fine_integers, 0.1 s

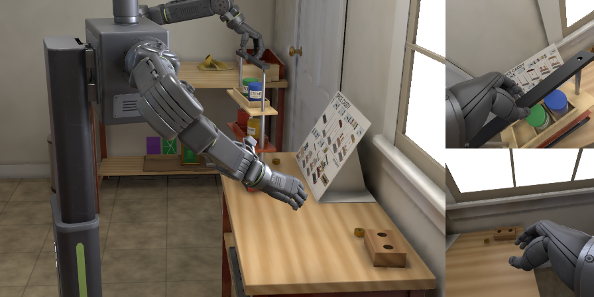R 371 -330 213, 46 54 -71, 77 -64 0, 24, tips 13 21 104, 18 58 106, 3 58 105, -11 58 103, -23 60 91. L 526 319 420, -4 -16 -99, -99 16 1, 22, tips 13 -21 105, 18 -56 106, 4 -56 105, -10 -55 102, -23 -51 92. Base. Camera -229 -1543 796, 31 89 -33, 94 -33 1
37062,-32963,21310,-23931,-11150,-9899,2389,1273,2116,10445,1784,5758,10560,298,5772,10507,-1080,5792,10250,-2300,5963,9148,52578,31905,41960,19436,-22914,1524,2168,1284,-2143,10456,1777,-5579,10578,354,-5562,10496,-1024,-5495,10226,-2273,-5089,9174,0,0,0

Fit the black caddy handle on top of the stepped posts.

37037,-32955,21325,-23922,-11142,-9905,2391,1259,2071,10446,1765,5818,10488,301,5738,10507,-1078,5760,10251,-2298,5893,9139,52560,31908,41591,19485,-22961,1362,665,1375,-3283,10159,1746,-4772,10364,359,-5195,10340,-1022,-5385,10224,-2278,-5077,9174,-1,27,1
